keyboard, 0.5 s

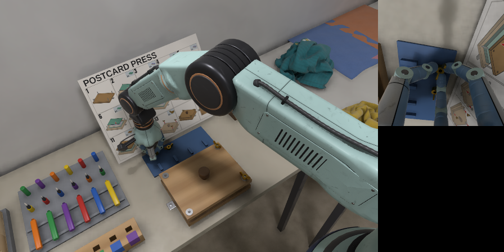R -182 758 561, 0 100 0, -20 0 98, 12, tips 0 -15 146, 11 7 146, -11 7 146. Base. Camera 1559, -6 75 66, 100 8 0

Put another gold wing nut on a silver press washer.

> d1 r48 s1 q13 x12
